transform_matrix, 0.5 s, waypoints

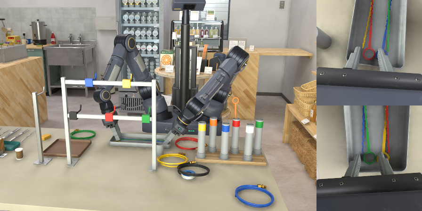R 411 -297 23, -2 33 -94, 100 7 0, 38. L 438 -50 24, 4 -60 -80, -100 -6 0, 38. Base. Camera 1951 137 632, -95 -14 -27, -15 99 0
right matrix: -0.063 0.998 -0.024 0.411 0.941 0.068 0.333 -0.297 0.334 -0.002 -0.943 0.023; gripper: 0.038
left matrix: 0.050 -0.998 0.041 0.438 -0.794 -0.065 -0.604 -0.050 0.605 -0.002 -0.796 0.024; gripper: 0.038
base: 0.000 0.000 0.000

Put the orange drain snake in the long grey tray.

right matrix: -0.059 0.998 -0.022 0.410 0.939 0.063 0.338 -0.304 0.338 -0.001 -0.941 0.082; gripper: 0.048
left matrix: 0.048 -0.998 0.037 0.439 -0.793 -0.061 -0.607 -0.042 0.608 0.000 -0.794 0.074; gripper: 0.048
